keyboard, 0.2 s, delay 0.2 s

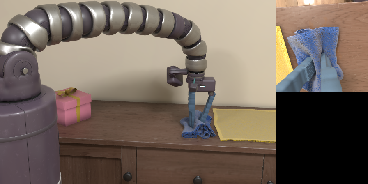R 215 681 1631, 0 100 0, -100 0 2, 14. Camera 1506, 0 32 95, 100 0 0

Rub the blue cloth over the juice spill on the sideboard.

> a10 s22 x13
